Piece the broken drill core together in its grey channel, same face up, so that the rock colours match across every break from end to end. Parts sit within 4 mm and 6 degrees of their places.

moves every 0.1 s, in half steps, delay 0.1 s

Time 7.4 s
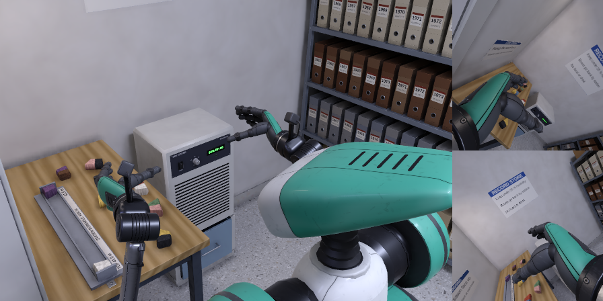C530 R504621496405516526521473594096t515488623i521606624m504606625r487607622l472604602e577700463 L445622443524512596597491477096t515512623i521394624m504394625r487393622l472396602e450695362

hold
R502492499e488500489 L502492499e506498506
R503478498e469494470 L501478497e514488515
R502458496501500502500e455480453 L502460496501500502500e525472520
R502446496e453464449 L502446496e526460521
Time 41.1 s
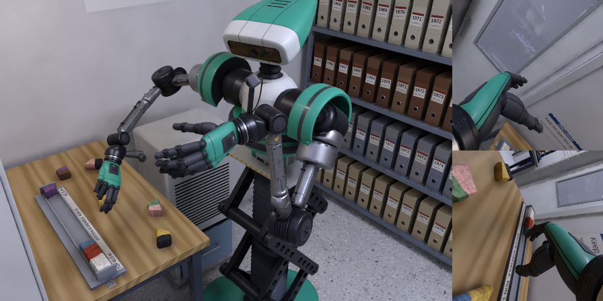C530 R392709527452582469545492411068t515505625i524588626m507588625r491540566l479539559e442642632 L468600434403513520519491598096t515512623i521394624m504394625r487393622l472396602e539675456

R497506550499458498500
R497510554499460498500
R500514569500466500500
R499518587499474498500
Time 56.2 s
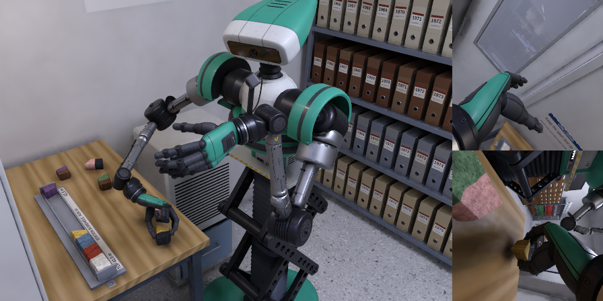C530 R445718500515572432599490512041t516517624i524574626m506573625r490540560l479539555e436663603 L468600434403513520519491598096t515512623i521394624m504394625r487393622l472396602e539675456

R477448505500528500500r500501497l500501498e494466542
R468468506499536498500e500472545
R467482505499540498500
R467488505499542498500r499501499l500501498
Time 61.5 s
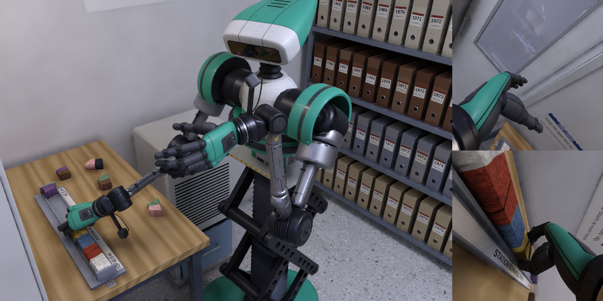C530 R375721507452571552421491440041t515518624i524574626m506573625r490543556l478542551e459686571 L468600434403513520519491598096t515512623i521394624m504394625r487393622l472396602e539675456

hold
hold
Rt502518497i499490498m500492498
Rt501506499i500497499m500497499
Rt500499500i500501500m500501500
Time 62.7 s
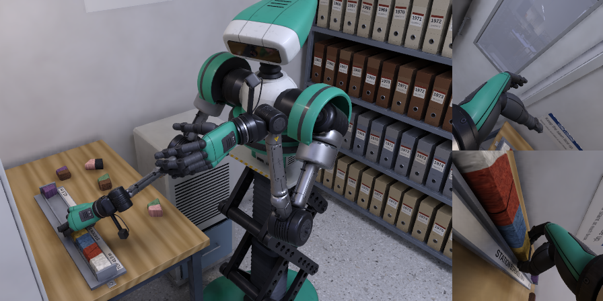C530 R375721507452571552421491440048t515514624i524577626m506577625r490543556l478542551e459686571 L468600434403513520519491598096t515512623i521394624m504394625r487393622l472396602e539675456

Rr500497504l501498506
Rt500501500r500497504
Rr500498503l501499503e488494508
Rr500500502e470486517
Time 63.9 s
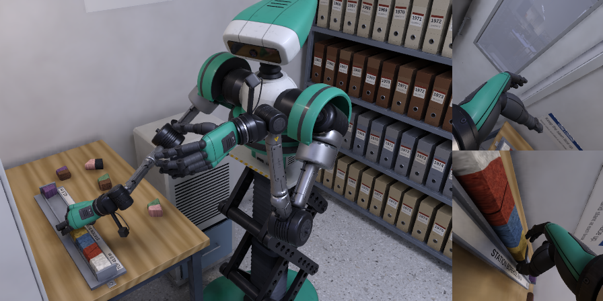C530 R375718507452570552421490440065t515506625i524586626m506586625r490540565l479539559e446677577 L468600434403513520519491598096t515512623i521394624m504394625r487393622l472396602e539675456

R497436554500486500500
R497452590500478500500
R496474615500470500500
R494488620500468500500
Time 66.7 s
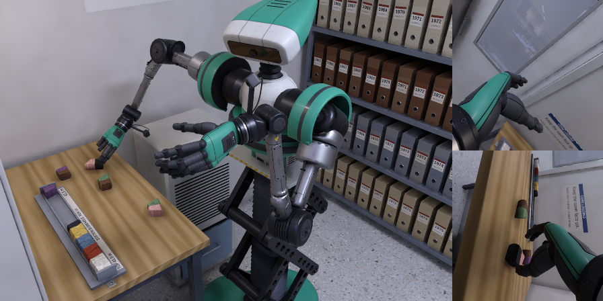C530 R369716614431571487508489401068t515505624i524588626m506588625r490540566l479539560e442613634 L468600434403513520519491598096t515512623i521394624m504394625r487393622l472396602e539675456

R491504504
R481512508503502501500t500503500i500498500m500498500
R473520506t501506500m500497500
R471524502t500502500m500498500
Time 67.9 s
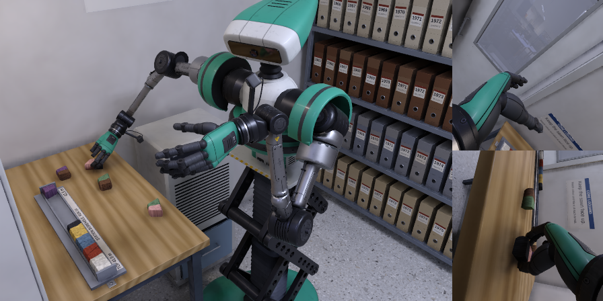C530 R361724615430571489507491401043t514516624i524574625m506573625r490540565l479539559e444627637 L468600434403513520519491598096t515512623i521394624m504394625r487393622l472396602e539675456

Ri499490498m500492497
R502494499t503524495i499488498m500489497r500500497l501501497
R502482496r500500497
R502460492l500500498
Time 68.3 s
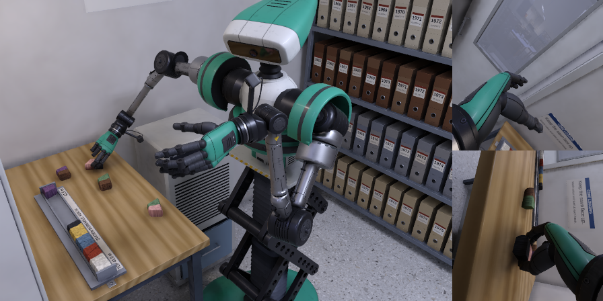C530 R362723615431571489507491401041t515518624i524574625m507573625r490540561l479540555e444625637 L468600434403513520519491598096t515512623i521394624m504394625r487393622l472396602e539675456

R500436486500502500500r500500497l500500498
R502430463500510500500
R504440426500522500500r500501497l500501498
R506460396500530500500
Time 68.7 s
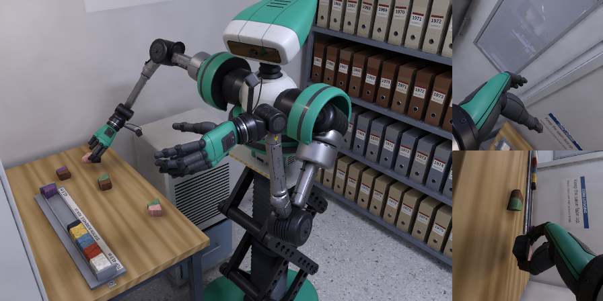C530 R361711608430571493500490400041t515517624i524574625m507573625r490540558l479540553e442610633 L468600434403513520519491598096t515512623i521394624m504394625r487393622l472396602e539675456

R507476386501534502500
R506486396499532503500r499501499l500501499
R506492410498526501500
R505494423500522500500e501532509
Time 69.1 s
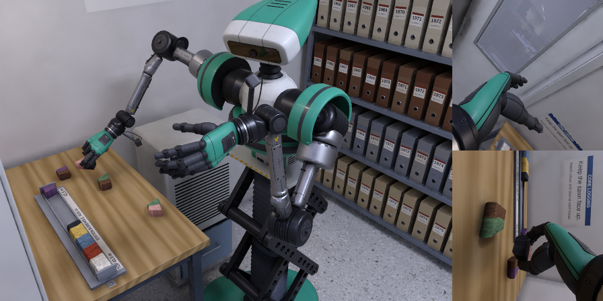C530 R362708588430570508479490403041t515517624i524574625m507573625r490542557l478541552e444609636 L468600434403513520519491598096t515512623i521394624m504394625r487393622l472396602e539675456

R505496427500520500500t501524495r500501499l500501499
R504498421500522500500
R504500419500526500500
R504502414503528501500
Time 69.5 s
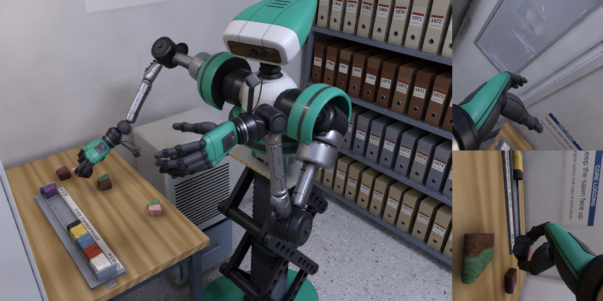C530 R363708572432571518464489407041t515518624i524574625m507573625r490542556l478542551e442618635 L468600434403513520519491598096t515512623i521394624m504394625r487393622l472396602e539675456

R505502409503530501500e512660497
R505502401502532499500
R505502387500532500500
R505506382500532500500
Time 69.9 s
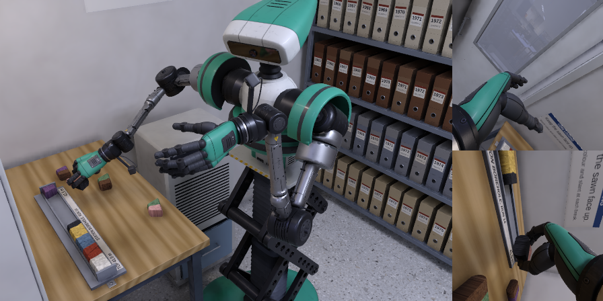C530 R364709553438571533445490417041t515518624i524574625m507573625r490542556l478542551e444651630 L468600434403513520519491598096t515512623i521394624m504394625r487393622l472396602e539675456

R503506376500534500500
R503504379501534502500
R503504391499530503500
R505504409499526503500
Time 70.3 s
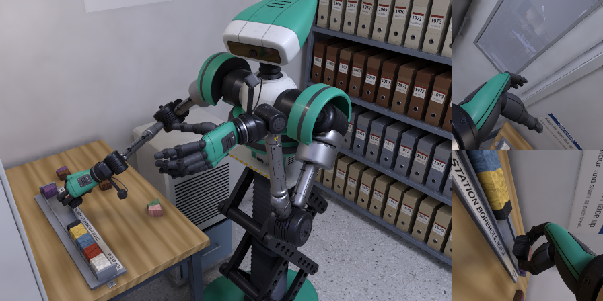C530 R365711532446571545429491430041t515518624i524574625m507573625r490542556l478542551e444670609 L468600434403513520519491598096t515512623i521394624m504394625r487393622l472396602e539675456

R504502433499520503500
R503500453501514502500
R499500477
hold
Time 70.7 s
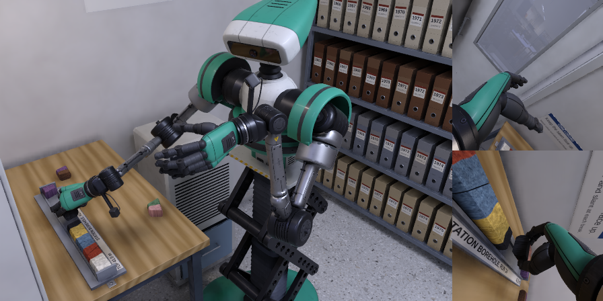C530 R366711519452571552421491440041t515518624i524574625m507573625r490542556l478542551e443676586 L468600434403513520519491598096t515512623i521394624m504394625r487393622l472396602e539675456

hold
R501498502
hold
R502504499
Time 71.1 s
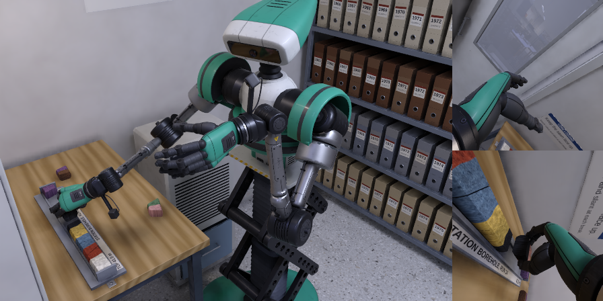C530 R366712519452571552421490439041t515518624i524574625m507573625r490542556l478542551e443676587 L468600434403513520519491598096t515512623i521394624m504394625r487393622l472396602e539675456

R500514500502502503500
R502526499
R503532498
R503532498
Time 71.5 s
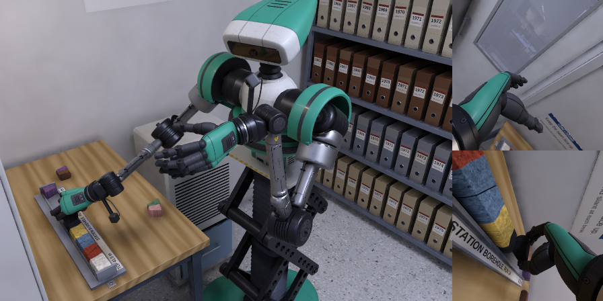C530 R366716519451569553421490440041t515518624i524574625m507573625r490542556l478542551e445677585 L468600434403513520519491598096t515512623i521394624m504394625r487393622l472396602e539675456

R504526495
R504518495
R502512496
R502508499
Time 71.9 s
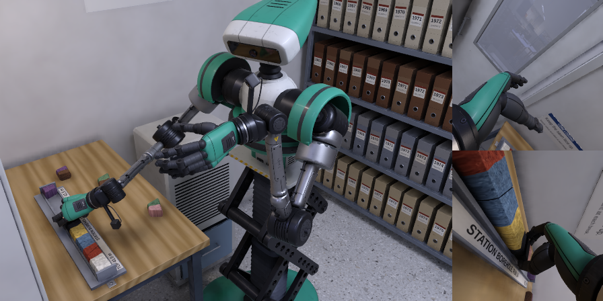C530 R366721518451569553421490440041t515518624i524574625m507573625r490542556l478542551e446678584 L468600434403513520519491598096t515512623i521394624m504394625r487393622l472396602e539675456

R502504499
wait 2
R501502502t501517497i499491499m499493499
Rt500505500i500497500m500498500
Rt500499500i500501500m500501500
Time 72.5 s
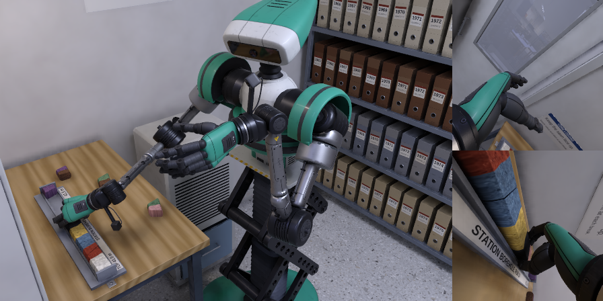C530 R367721518451569553421490440042t515517624i524575626m506574625r490542556l478542551e446678584 L468600434403513520519491598096t515512623i521394624m504394625r487393622l472396602e539675456

Rt500499500i500501500
Rt501499500i500502500m500502500
R500500500
Ri500502500
hold
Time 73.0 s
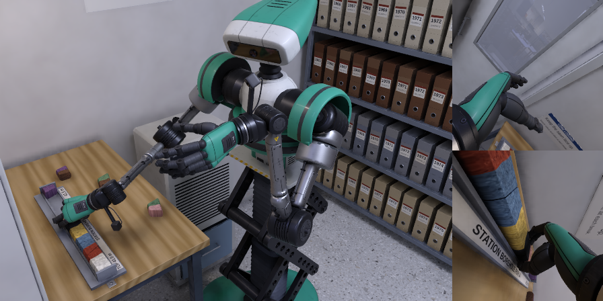C530 R367721518451569553421490440047t515515625i524577626m506576625r490542556l478542551e446678584 L468600434403513520519491598096t515512623i521394624m504394625r487393622l472396602e539675456

hold
R500498500t500499500
R500486500t500494500i500506500m500507500r500499502l500499502
R498472501t500490500i500511500m500512500r500499504
R497448507l501498505
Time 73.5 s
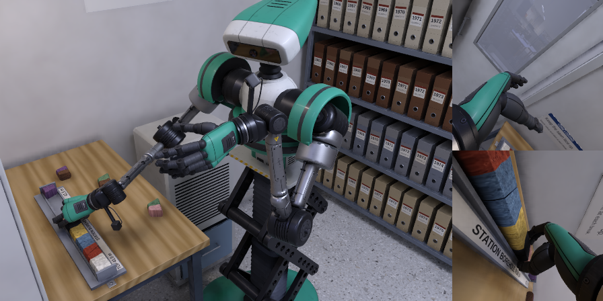C530 R367720518451570553421490440054t515512625i524581626m506580625r490542557l478542552e445677584 L468600434403513520519491598096t515512623i521394624m504394625r487393622l472396602e539675456

R494434516r500499506l501497504e484482523
R482436545500502500500t500499500i499501500m500502500l501498505e481478544
R470452574r500499505l500499504e484476563
R462474596500504500500r500500502l500500502e491476575
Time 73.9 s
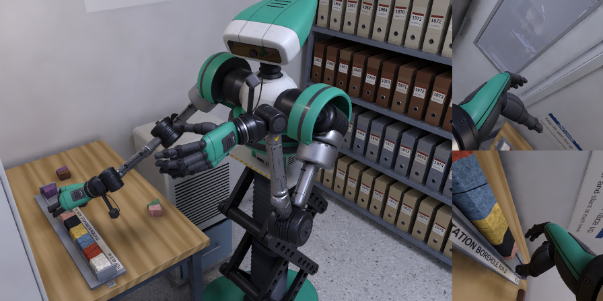C530 R364708524451569553420490441068t515505625i524588626m506588625r490540563l479539557e442674592 L468600434403513520519491598096t515512623i521394624m504394625r487393622l472396602e539675456

R459486598r500500502l500500501
R458500601
R458508601499502498500
R458514601499504498500
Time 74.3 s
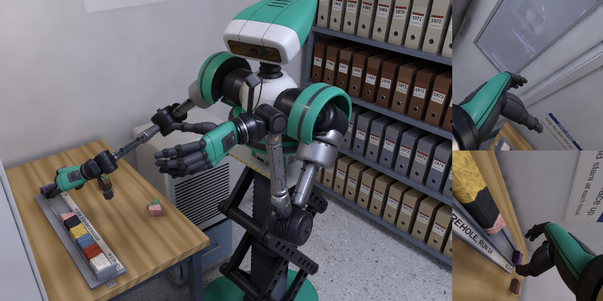C530 R356706544452570553419489442068t515505625i523588626m506588625r490540566l478539559e442668607 L468600434403513520519491598096t515512623i521394624m504394625r487393622l472396602e539675457

R459518598
R459520598500502500500
R459520598500502500500
R459522598500504500500
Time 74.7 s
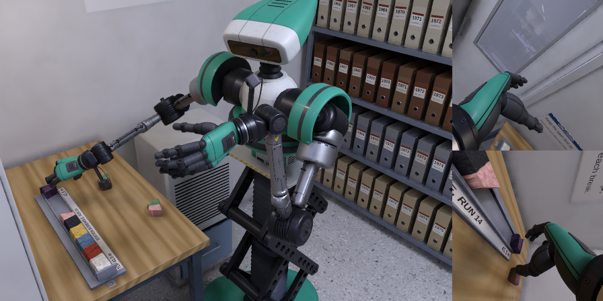C530 R348710564454570554418490443068t515505625i523588626m506588625r490540566l478539559e444663618 L468600434403513520519491598096t515512623i521394624m504394625r487393622l472396602e539675457

R459524595e501470535
R461522587500502500500
R468518576
R475512557500502500500
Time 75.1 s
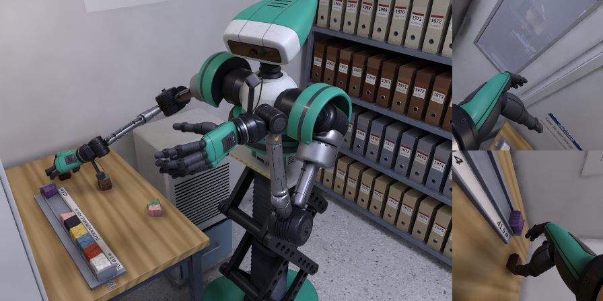C530 R340715582455571555417490445068t515505625i523588626m506588625r490540566l478539559e444658624 L468600434403513520519491598096t515512623i521394624m504394625r487393622l472396602e539675456

R486510540
R491504520
hold
R500500500
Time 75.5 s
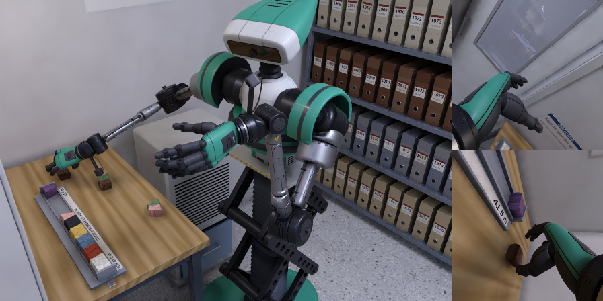C530 R338716590455571555417490446068t515505625i523588626m506588625r490540566l478539559e444657625 L468600434403513520519491598096t515512623i521394624m504394625r487393622l472396602e539675456

hold
hold
R495506508
R490516518497500499500t500502500i500499500m500498500
R487524525
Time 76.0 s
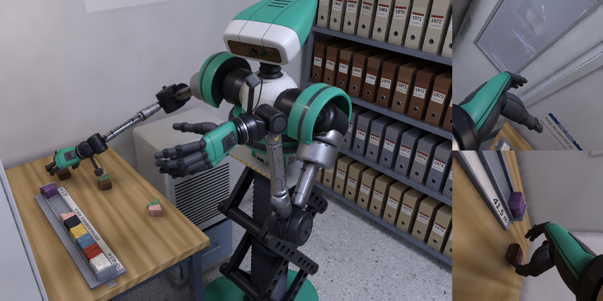C530 R337717591455571555417490446068t515505625i523588626m506588625r490540566l478539559e444658624 L468600434403513520519491598096t515512623i521394624m504394625r487393622l472396602e539675456

R486526526t500509500i500496500m500495500r500500498l501501499
R485526521t500503500r500500501l501500501
R488524518t500507500i500492500m500491500r500500501
R492518510t500510500i500489500m500488500r500500501l500500501
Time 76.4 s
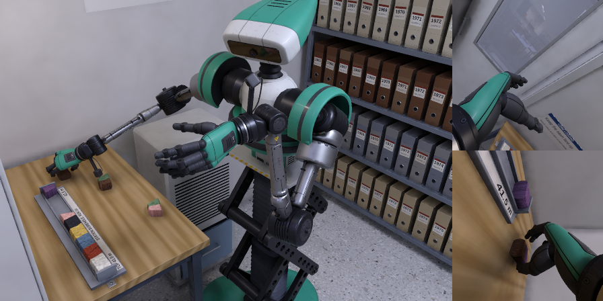C530 R335722595456571554417489446058t515511625i523585626m506584625r490540565l479539559e444659623 L468600434403513520519491598096t515512623i521394624m504394625r487393622l472396602e539675456

R497510507i500489500m500488500
Rt500510500i500488500m500488500
Rt500502499i500498499m500498499
R500502500500502500500t501512498i500495499m500495498r500500498l500500498
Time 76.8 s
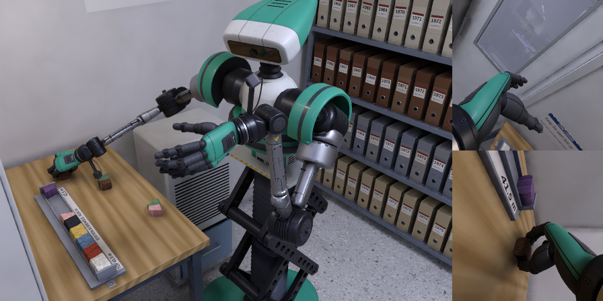C530 R334724596455571554417489446043t514516625i524574626m506573626r490540566l479539560e444660622 L468600434403513520519491598096t515512623i521394624m504394625r487393622l472396602e539675456

Rt502522495i499493498m499492496r500500497
Rt503525495i499490498m499490497r500500497l501500497
R500494500t503525494i499488497m500488496r500500497
R500482500r500500497l501501497
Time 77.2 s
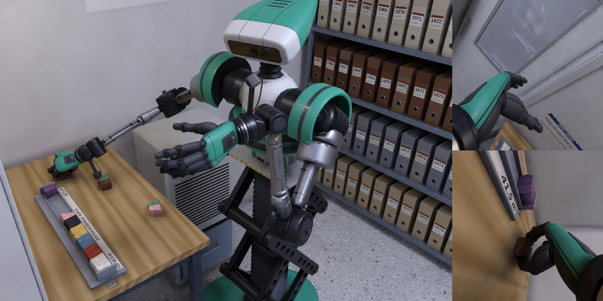C530 R334724596456571555416489446042t514517624i524574625m506573625r490540563l479539557e444660622 L468600434403513520519491598096t515512623i521394624m504394625r487393622l472396602e539675456

R501462497r500500497
R502438492r500500497l500500498
R507428470500498500500r500500497l500500498
R513436439500496500500
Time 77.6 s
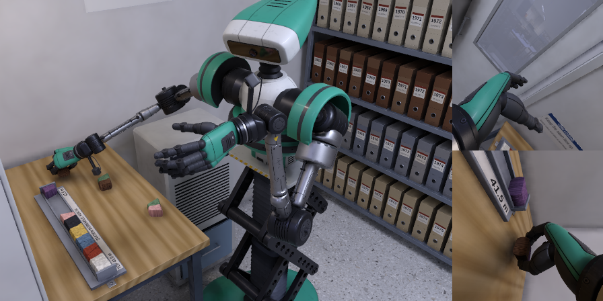C530 R334716595456571555416489446041t516517624i524574625m507573625r490540560l479540554e443656625 L468600434403513520519491598096t515512623i521394624m504394625r487393622l472396602e539675456

R518456410500494500500r500501498l500501498
R519476397
R519492393500496500500
R519504393500494500500m499487497r499501499l500501499
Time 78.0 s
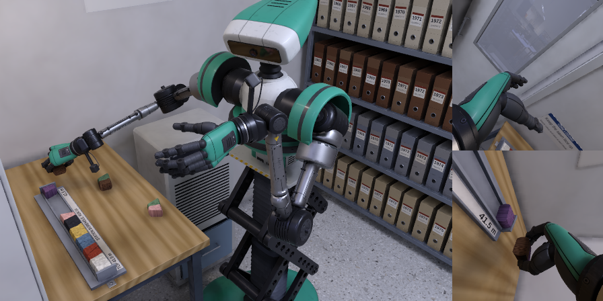C530 R337709577454571553418489444041t516518624i524574625m507573625r490541558l479541552e442660619 L468600434403513520519491598096t515512623i521394624m504394625r487393622l472396602e539675456

R518508398
R516510411500496500500
R513508428500496500500t501524495r500501499
R510508449e494510468
